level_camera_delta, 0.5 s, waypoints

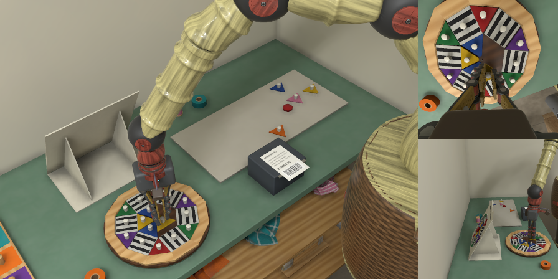R -169 1004 807, 0 100 0, 97 0 25, 11. Camera 1066, -3 68 73, 100 5 0

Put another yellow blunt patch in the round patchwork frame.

R500518499500500500497
